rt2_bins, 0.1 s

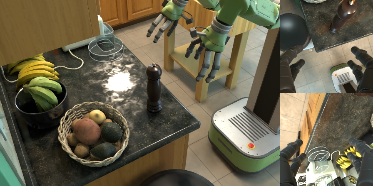R 679 -103 205, 41 -23 -88, 84 46 28, 101, tips 18 -60 147, 18 57 147, -18 57 147, -18 -57 147. L 709 187 236, 30 -16 -94, -33 -94 6, 105, tips 18 62 146, 18 -60 147, -18 -60 147, -18 60 147. Camera 1245 785 844, -34 -65 -68, -87 49 -4

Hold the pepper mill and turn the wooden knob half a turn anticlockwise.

0 130 142 129 113 115 143 41 128 128 128 128 128 128 128 128 128 128 128 128 133 125 134 126 114 112 71 128 140 126 128 108 127 128 108 127 128 148 127
